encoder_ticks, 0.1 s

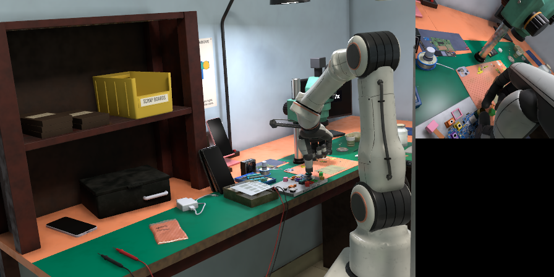R joints 45 -1 122 -52 37 53, 394 -428 32, -1 -5 -100, 22 -97 5, 0, tips 22 51 156, 27 80 158, 9 63 99, -14 60 88, -31 57 79. Torso joints 269. Camera -201 1183 560, 52 -83 -22, -86 -51 -8
2563,2040,3431,1459,2466,2654,0,22,51,156,27,80,158,9,63,99,-14,60,88,-31,57,79,269

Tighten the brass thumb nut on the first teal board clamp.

2562,2040,3431,1458,2466,2657,0,26,52,155,26,78,157,9,63,99,-14,60,87,-31,57,79,269
